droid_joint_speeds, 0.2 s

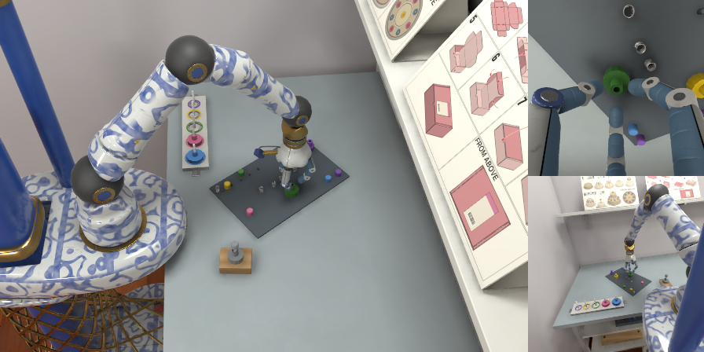R joints -20 39 -3 100 3 41 -45, 517 148 63, 0 0 -100, 50 87 0, 32, tips 0 -24 146, 21 12 147, -21 12 147. Torso joints 554. Base. Camera 337 -819 1220, 7 65 -76, 99 -10 0

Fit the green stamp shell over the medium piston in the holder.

[0.00, 0.12, 0.01, 0.01, 0.00, -0.13, 0.00, 0.83, 0.000, 0.011, 0.000, -0.010, -0.006, 0.000, 0.010, -0.006, 0.000, 0.000, 0.000, 0.000, 0.00]
